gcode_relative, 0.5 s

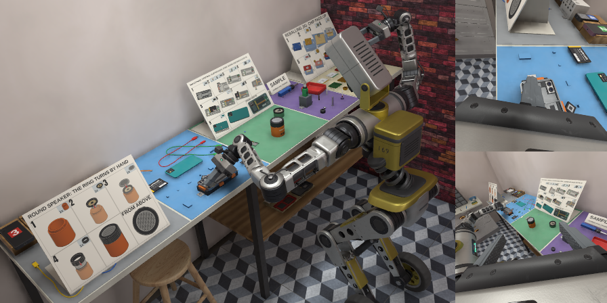R 325 -287 365, 47 82 -34, 87 -50 0, 110. L 395 580 49, 21 79 -57, 97 -26 0, 0. Base. Camera -895 1369 1125, 69 -49 -53, -64 -76 -13

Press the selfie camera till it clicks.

T2 G91 G1 X0.6 Y-0.9 Z-13.8 A0.0 B0.0 C0.0 S0.3
